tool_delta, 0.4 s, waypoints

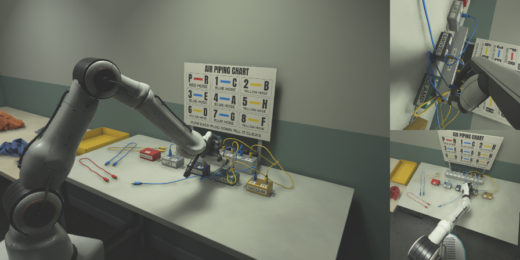R 139 501 1170, 82 48 32, -37 0 93, 0, tips 26 51 155, 26 79 157, 9 64 89, -14 62 79, -31 60 72. Base. Camera 596, 0 30 95, 100 -1 0

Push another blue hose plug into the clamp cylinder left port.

R516499510500501500500t501507497i501493496m500500500r500500500l500500501 B500500500
